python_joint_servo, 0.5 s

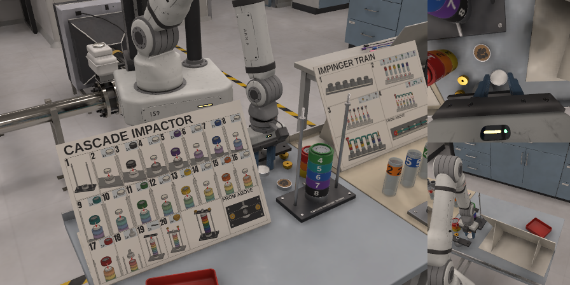R joints -28 40 126 0 14 15, 428 196 45, 1 1 -100, 22 -98 0, 39. Torso joints 542. Base. Camera 1304 -193 683, -83 24 -51, 30 95 -3
arm.servo_j([-0.489, 0.691, 2.194, 0.001, 0.246, 0.269])
arm.gripper.move(0.039)
torso.move(0.542)
base.move(0.000, 0.000, 0.000)

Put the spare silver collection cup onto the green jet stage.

arm.servo_j([-0.577, 0.499, 2.044, -0.001, 0.590, 0.359])
arm.gripper.move(0.033)
